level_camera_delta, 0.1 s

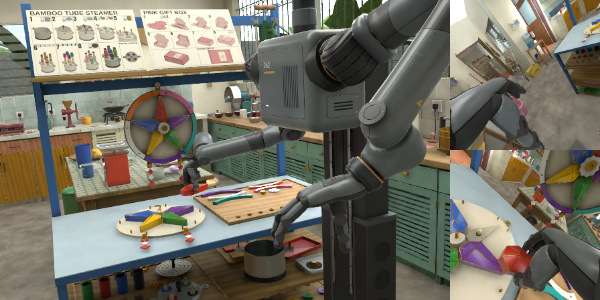R -169 450 1670, 0 100 0, -50 1 86, 41, tips 17 17 123, 26 76 124, 6 73 124, -13 42 57. L 134 298 694, -20 98 2, 98 20 -9, 96, tips 17 13 122, 29 -106 123, 6 -107 125, -18 -107 121. Base. Camera 1381, -1 18 98, 100 7 0

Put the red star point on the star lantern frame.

R479500497500481500485t502518497i499490498m500492498r500500500 L500500500 B500500500
